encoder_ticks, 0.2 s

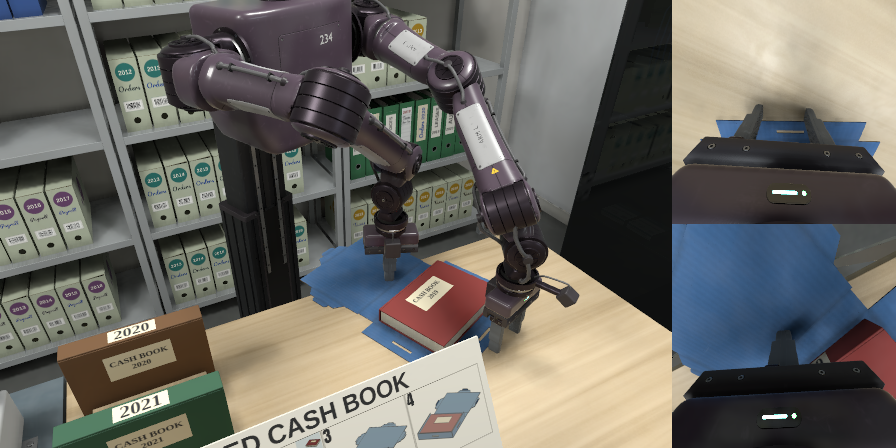R joints 93 -1 -127 104 -54 -6 58, 317 17 14, 0 0 -100, 71 70 0, 0. L joints 82 -11 -130 34 -60 24 -39, 592 13 13, 1 1 -100, -8 -100 -1, 59. Torso joints 827. Base. Camera 821 -669 693, -58 61 -54, 74 68 -3
3101,2039,605,3237,1439,1978,2705,0,2979,1919,572,2439,1371,2326,1605,59,827,0,0,2048

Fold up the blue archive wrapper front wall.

3093,2036,599,3229,1446,1972,2701,0,2993,1957,603,2510,1372,2291,1619,59,826,0,0,2048
